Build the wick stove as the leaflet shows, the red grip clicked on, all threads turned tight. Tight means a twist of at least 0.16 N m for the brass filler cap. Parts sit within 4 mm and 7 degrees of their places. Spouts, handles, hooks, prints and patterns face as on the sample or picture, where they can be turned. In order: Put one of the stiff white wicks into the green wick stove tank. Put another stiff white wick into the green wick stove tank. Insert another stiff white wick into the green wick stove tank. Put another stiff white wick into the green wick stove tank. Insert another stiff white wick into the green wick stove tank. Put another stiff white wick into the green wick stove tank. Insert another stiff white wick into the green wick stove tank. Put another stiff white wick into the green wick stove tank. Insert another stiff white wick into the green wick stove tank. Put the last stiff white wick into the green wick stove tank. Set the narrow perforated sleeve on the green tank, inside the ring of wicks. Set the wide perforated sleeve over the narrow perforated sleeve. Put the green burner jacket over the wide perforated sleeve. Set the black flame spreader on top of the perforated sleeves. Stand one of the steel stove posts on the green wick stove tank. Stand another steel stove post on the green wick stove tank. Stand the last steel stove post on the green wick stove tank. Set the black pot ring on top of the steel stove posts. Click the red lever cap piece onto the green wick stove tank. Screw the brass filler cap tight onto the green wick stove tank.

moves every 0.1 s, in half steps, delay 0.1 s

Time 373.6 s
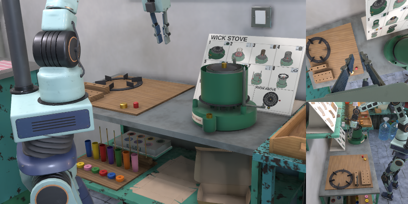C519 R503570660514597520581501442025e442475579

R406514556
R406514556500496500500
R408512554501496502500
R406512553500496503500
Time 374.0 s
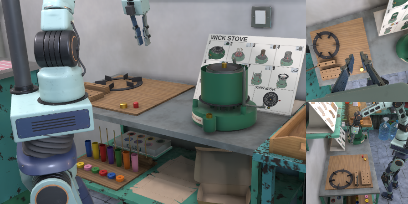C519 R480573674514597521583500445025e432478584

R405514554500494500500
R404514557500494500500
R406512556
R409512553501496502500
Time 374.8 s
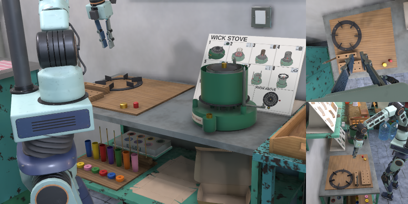C519 R441579695512597521587500450025e418488596

R409512553503494500500
R406512556
R409512553500496500500
R420512547500496500500
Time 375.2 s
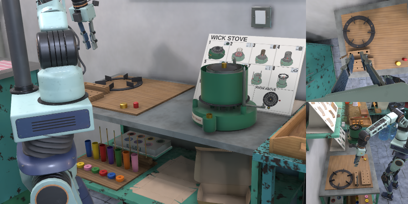C519 R418582708511597521588500453025e410502607

R433510539501496502500
R448508532503496500500
R473502517
R489500506
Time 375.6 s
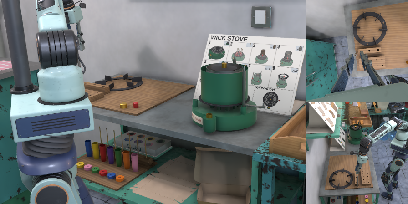C519 R406584715511597522589500455025e407512612

hold
hold
R500524500
R500548500498500501500
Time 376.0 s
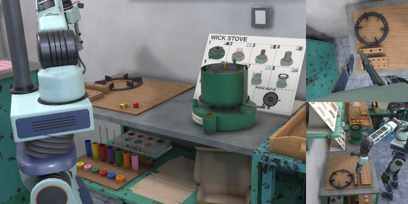C519 R405584716511597522589501455025e407513612

R500560500
R501554502
R500544500
R502540499
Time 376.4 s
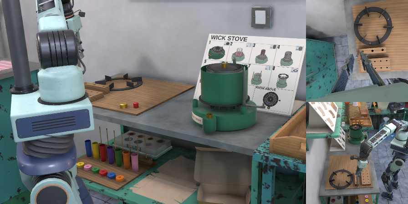C519 R405596716510597521589501455025e406516614

R500524500
R500508500
hold
R500498500500500500475
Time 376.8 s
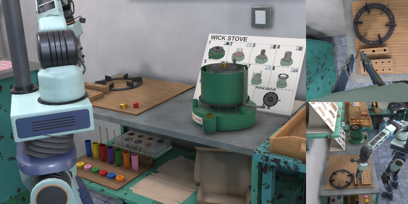C519 R405600716510597522589501455025e406516614

hold
hold
hold
hold
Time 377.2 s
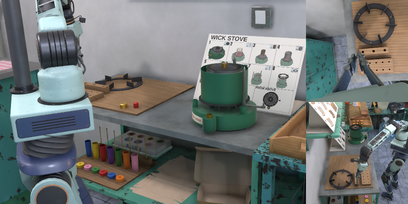C519 R405600716510597522589501455011e406516614

hold
R500494500
R500468500
R500436500
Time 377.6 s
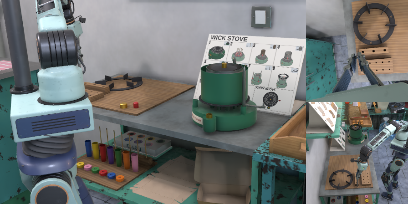C519 R405599716510597521589501455010e406516614

R502408499
R506398495500502500500
R530418473500504500500
R557446449500508500500e505416449
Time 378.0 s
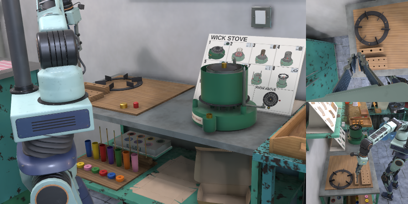C519 R405582716510597522589501455010e408512612

R574472430500510500500
R579490423498512501500
R582498423497512500500
R586500422497512500500
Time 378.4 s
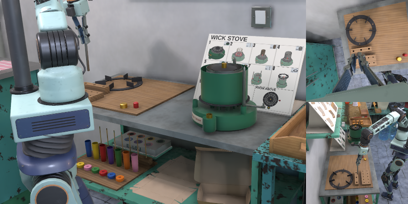C519 R419575703511597522586502449010e410493600

R585500421499512498500
R581500422499512498500
R581498422497512500500
R583498422497514500500
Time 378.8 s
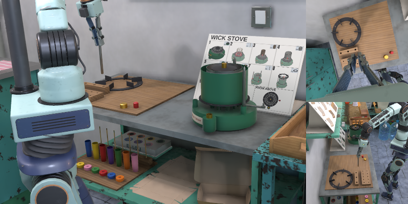C519 R437574686514597521581501442010e416481587

R580500424498512501500e519470456
R582500423500512500500e519472456
R581498422499512498500e524476457
R581498422497512500500e526478459
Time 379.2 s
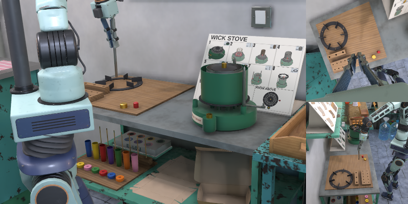C519 R455574670515597519576501435010e421474577

R582498423497512500500
R582498423499512498500
R582500423499512498500
R582500423500512500500e533486461
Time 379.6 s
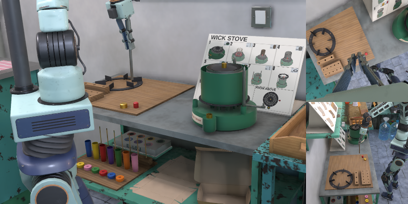C519 R476574651517597517569500427010e428468566

R582498423498512501500e538488461
R582498423499512498500
R580498424499512498500
R579498426499512498500
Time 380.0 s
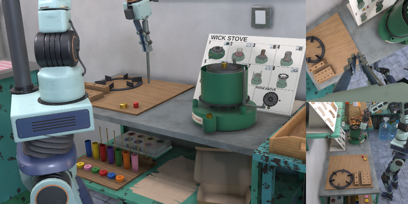C519 R492573636518597516563501422010e434466560

R580498424499512498500
R582498423500512500500
R582498423500512500500
R582498423499512498500
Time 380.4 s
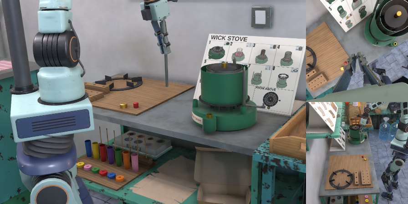C519 R512573618520597514555501416010e439466556

R577498427499512498500
R571498435499510498500
R557498449499508498500
R543498460499506498500
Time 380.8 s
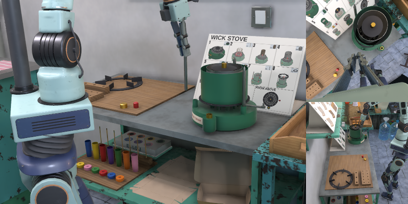C519 R526573605521597512549500413010e442466556

R524498478499504498500
hold
R500500500
hold
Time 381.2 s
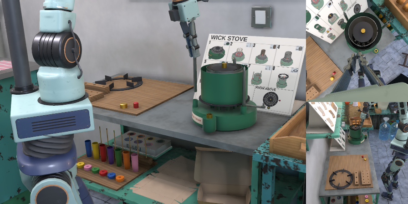C519 R532572599522597511546499411010e445467557

R500502500
R500516500
R501530502
R501534502502504499500
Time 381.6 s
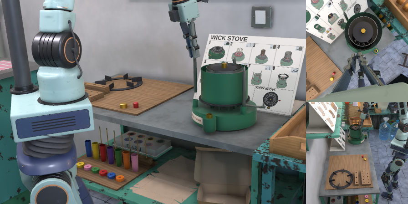C519 R532574599522597511546499411010e445467557

R500528500502510499500
R497522500500520500500
R498514501500528500500
R501510502500534500500
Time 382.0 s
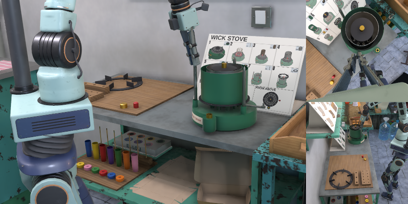C519 R532580599523597509539500408010e446468561

R501508502500536500500e493508529
R501512502500534500500e492510532
R500516500499530498500
R500520500500518497500
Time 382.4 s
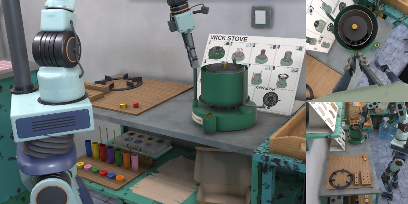C519 R532583600524597502512499401010e445471568

R500522500502506499500
R502520499
R502514499500500500500
R500510500
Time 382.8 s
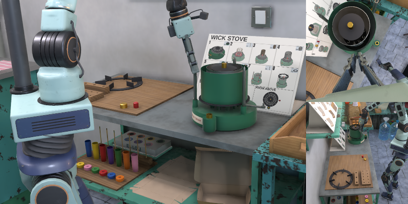C519 R532587600525597502506500400010e446472570

hold
hold
R500506500498500501515
R500504500
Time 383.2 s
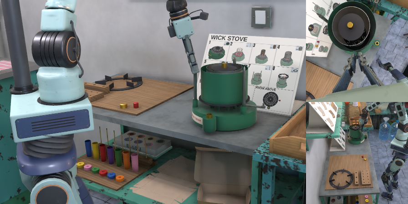C519 R532587600525597501506500400011e446472570

R501500502
R500492500
R500468500
R500440500
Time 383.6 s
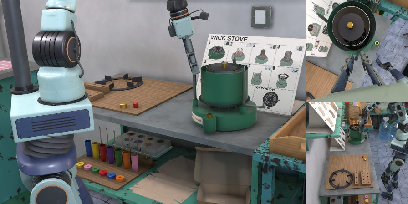C519 R532585600525597501506499400025e445471569

R497414500
R493406508500498500495
R477422532500490500500
R456456557500484500500
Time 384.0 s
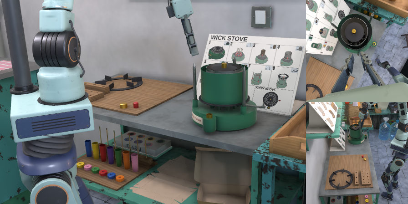C519 R530566602525597502509500400020e440467560

R444498574498478501500
R441528579498476501500
R439542583500476500500e486508530
R439542580501476502500e485510533
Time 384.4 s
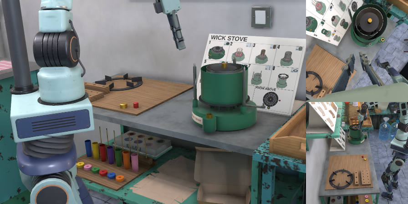C519 R519568617524597505524499403020e438467561

R438540579501476502500
R439540580500476500500
R439540580502476499500
R439540580503476500500
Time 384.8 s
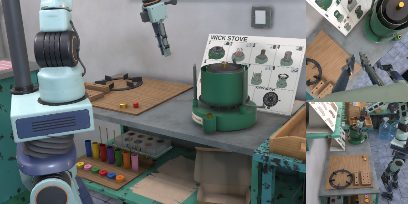C519 R504579636523597510542499409020e435471571

R439540580501476502500
R441540579501476502500
R441540579501476502500
R439540580502476499500
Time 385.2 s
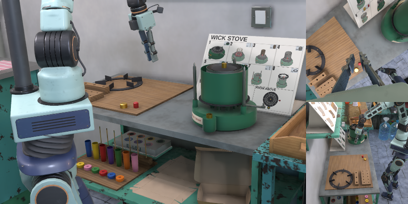C519 R490588653520597514558500419020e433475580

R439540580502476499500
R437542582501476502500e486532550
R439540580501476502500
R437542582502476499500
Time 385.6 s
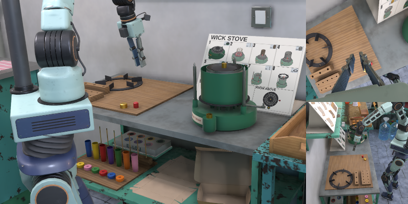C519 R478596669517597517570500429020e431480588

R441540579502476499500
R437540582501474502500
R439540580501476502500
R439542580503476500500
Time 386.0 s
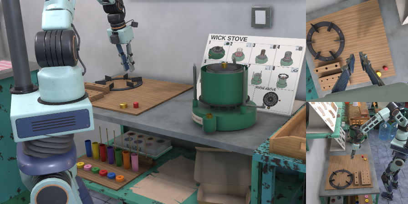C519 R464605686514597519582500442020e429490599

R439542580503476500500
R439540580503476500500
R442538578503476500500
R446536573503478500500
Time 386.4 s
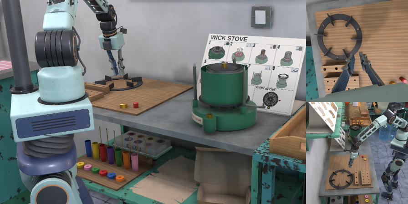C519 R449615705509597522592501460020e427506612

R459528557502484499500
R467520542500488500500
R482510522501492502500
hold
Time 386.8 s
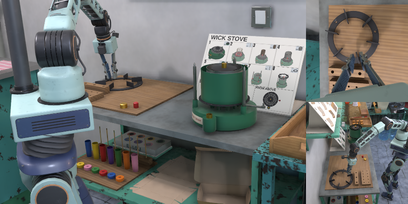C519 R442620714507597523595500469020e426517617

hold
hold
R500516500
R500532500
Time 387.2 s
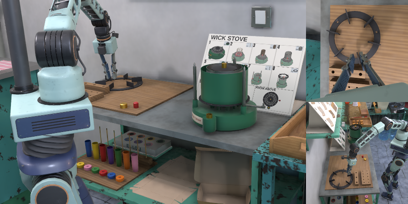C519 R442620714507597524595501469020e426516617

R500540500
R500538500
R500534500
R500526500
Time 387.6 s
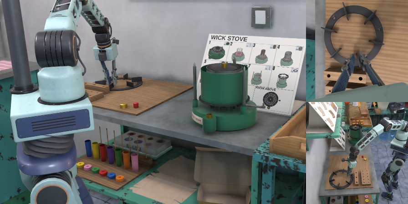C519 R442629714507597523595501469020e427521619

R500516500
hold
hold
R500498500502500499480
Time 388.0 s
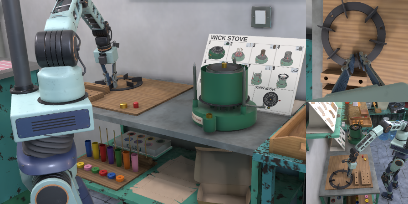C519 R442631714507597523595501469020e427522619

hold
R500500500500500500500
hold
hold
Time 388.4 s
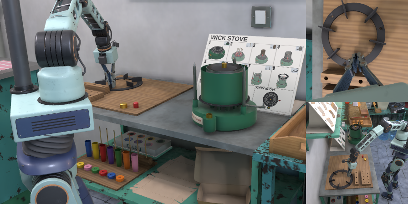C519 R442631714507597524595501469004e427522619

hold
R500496500
R502470499
R505436496e491466486
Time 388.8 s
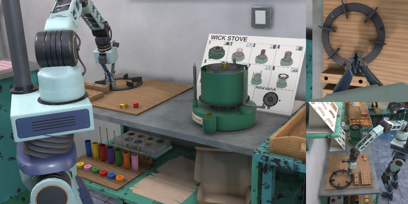C519 R442630714507597523595501469003e427522619

R516410485502504499500e493440472
R526406466502506499500e500422462
R543424442500510500500
R556442426500512500500
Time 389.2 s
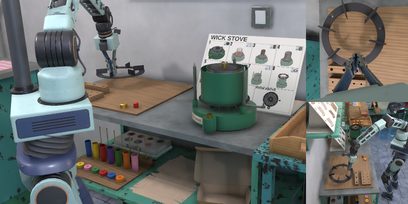C519 R446613709508597523594501466003e426510614

R564456420500514500500
R565460419500514500500
R564464417500514500500
R563464418500514500500
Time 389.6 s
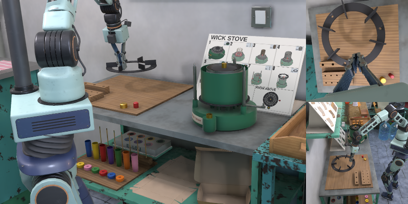C519 R460603692510597523590501457003e430494603

R566462416499514498500
R566462416499514498500
R564462417500514500500
R564462417500514500500
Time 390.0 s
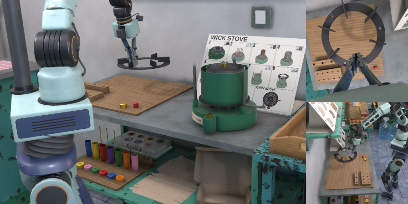C519 R476594672512597521584501446003e435480588

R564464420499514498500
R565462419500514497500
R564462417502514499500e504472448
R563462418500514500500
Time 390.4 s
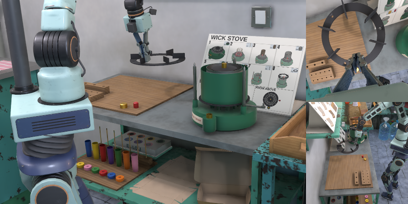C519 R489587656515597520579501439003e437475579

R564462417499514498500
R565462419499514498500
R564464417499514498500
R563464418502514499500
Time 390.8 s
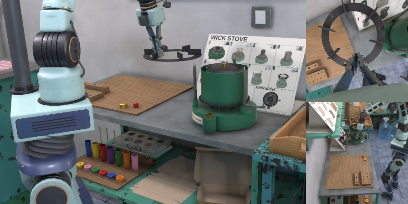C519 R503579639516597518572500431003e439470568

R564468414502516499500
R566474416500516497500
R568480416499514498500
R569486413499514498500
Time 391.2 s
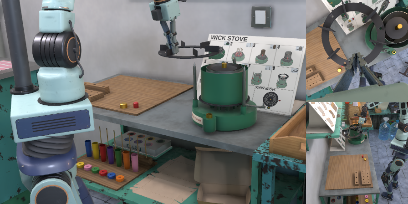C519 R517573620519597516564500423003e441467560

R566490416502514499500
R566494413500516497500
R566496416500516497500
R561496422500514497500
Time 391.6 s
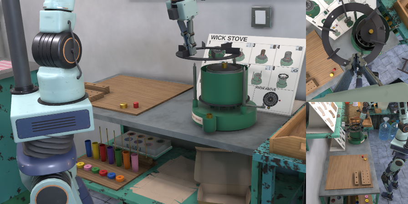C519 R532572602520597514556500417003e445467556

R551496436499510498500
R533498458499506498500
R516498479500504497500
hold
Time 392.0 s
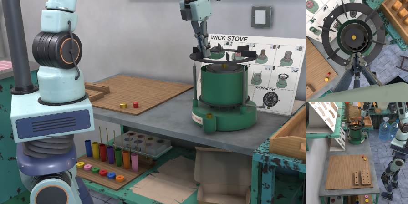C519 R542571590521597512550500413003e449468556

hold
hold
R501512502500500497500e500502510
R500524500
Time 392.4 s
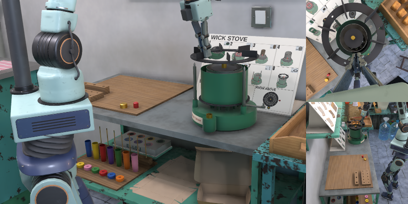C519 R542572589521597512549500413003e450468556

R498524501
R499514498
R499508498
R500508500
